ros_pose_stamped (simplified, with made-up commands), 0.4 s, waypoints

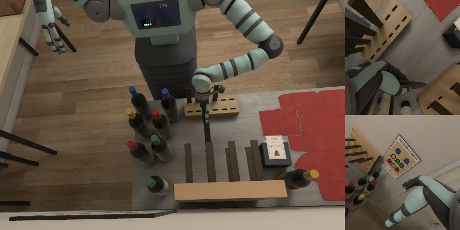R 329 -237 686, 0 0 -100, 100 0 0, 81, tips 13 -10 103, 18 89 104, 3 90 105. L 442 178 216, 93 0 -37, 37 3 93, 5, tips 14 -28 105, 18 -45 106, 4 -46 105. Base. Camera 797 129 1140, -39 -10 -91, 2 99 -12
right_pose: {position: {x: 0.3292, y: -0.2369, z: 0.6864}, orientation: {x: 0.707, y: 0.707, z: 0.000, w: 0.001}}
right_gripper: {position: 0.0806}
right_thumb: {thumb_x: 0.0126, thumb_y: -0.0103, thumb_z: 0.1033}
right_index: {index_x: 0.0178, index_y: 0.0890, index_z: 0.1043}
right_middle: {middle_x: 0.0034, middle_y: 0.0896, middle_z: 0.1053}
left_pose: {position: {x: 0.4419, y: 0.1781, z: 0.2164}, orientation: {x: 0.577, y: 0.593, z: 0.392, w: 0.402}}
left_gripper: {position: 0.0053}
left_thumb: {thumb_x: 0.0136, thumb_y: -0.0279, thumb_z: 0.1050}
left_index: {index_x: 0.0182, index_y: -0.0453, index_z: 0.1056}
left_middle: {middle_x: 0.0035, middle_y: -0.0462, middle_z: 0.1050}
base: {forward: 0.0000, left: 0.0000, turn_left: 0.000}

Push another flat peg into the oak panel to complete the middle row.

right_pose: {position: {x: 0.3288, y: -0.2370, z: 0.6866}, orientation: {x: 0.707, y: 0.707, z: 0.000, w: 0.001}}
left_pose: {position: {x: 0.5029, y: 0.1159, z: 0.2051}, orientation: {x: 0.459, y: 0.480, z: 0.520, w: 0.537}}
left_gripper: {position: 0.0000}
left_thumb: {thumb_x: 0.0147, thumb_y: -0.0340, thumb_z: 0.1035}
left_index: {index_x: 0.0177, index_y: -0.0422, index_z: 0.1047}
left_middle: {middle_x: 0.0036, middle_y: -0.0453, middle_z: 0.1048}
base: {forward: 0.0000, left: -0.0002, turn_left: 0.000}
